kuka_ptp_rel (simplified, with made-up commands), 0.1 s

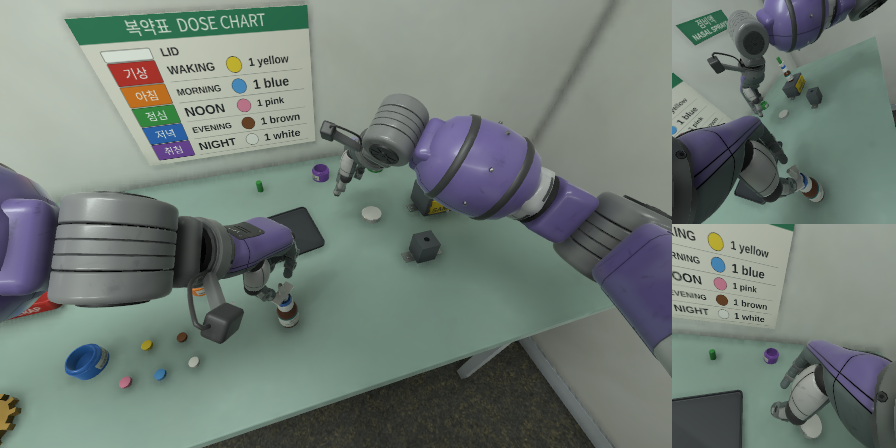R joints 78 44 -53 108 36 -78 80, 587 -152 959, 13 32 -94, 92 -38 0, 12, tips 15 28 125, 15 66 126, 6 43 74, -10 40 66. L joints 126 40 -109 137 50 -54 66, 383 -1 974, 2 -3 -100, -69 72 -4, 13, tips 15 -28 124, 16 -67 125, 6 -44 66, -10 -41 59. Torso joints 438. Base. Head -16 47. Camera 160 -22 1321, 65 -19 -73, -28 -96 0

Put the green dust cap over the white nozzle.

R: PTP_REL {A1 -0.19, A2 -2.46, A3 0.32, A4 -4.01, A5 -0.25, A6 4.69, A7 -0.10}
R: GRIP(13.8)
L: PTP_REL {A1 2.83, A2 1.34, A3 0.54, A4 -0.76, A5 5.26, A6 1.02, A7 -3.36}
L: GRIP(38.0)
L: SET_thumb({thumb_x 0.0, thumb_y 5.4, thumb_z -0.7})
L: SET_index({index_x -0.3, index_y -5.4, index_z 0.0})
